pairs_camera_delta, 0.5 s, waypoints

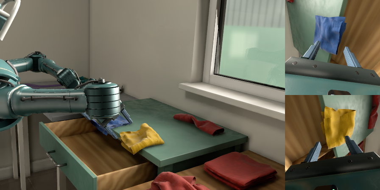R -79 126 1152, 48 70 53, 68 -68 29, 72. L -217 72 1353, 47 70 54, -67 68 -29, 71. Base. Camera 1291, 4 -97 -24

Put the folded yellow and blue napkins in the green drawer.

R: position x=-13 y=+51 z=+6 rotation rx=+6.5 ry=+2.6 rz=-9.2 grip=+4 | L: position x=-12 y=+48 z=+4 rotation rx=+6.7 ry=+2.5 rz=-9.1 grip=+4
